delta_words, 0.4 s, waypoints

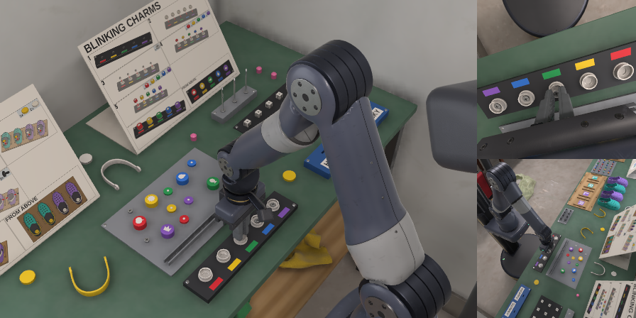R 5 1032 794, 1 100 -1, -62 -1 -79, 10. Base. Camera 1874, 0 71 70, 100 0 0

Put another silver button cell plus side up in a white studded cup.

R down 4 tipaway 0 open 15 B500500500
